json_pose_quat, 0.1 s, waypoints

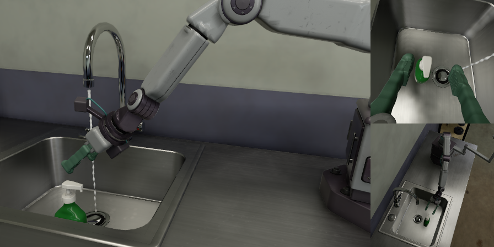R 607 250 63, 74 5 -67, 7 -100 1, 56. Camera 150 673 336, 41 -86 -29, -89 -45 5
{"arm": {"position": [0.607, 0.250, 0.063], "rotation": [0.011, -0.914, -0.035, -0.404], "gripper": 0.056}}

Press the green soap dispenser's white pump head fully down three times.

{"arm": {"position": [0.607, 0.249, 0.063], "rotation": [0.012, -0.915, -0.035, -0.403]}}
